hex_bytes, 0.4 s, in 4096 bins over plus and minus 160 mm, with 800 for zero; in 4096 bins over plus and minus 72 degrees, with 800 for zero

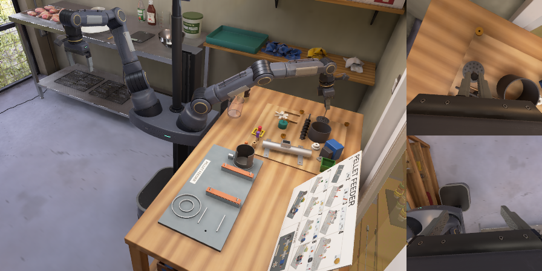R -554 660 1325, 0 100 0, -90 0 44, 110. L 674 797 1281, 30 95 -3, -10 0 -100, 14. Base. Camera 910, 3 62 78, 100 -5 0

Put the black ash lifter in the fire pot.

804806802800800800000672A3C4BB7C77BC966FFF800800800
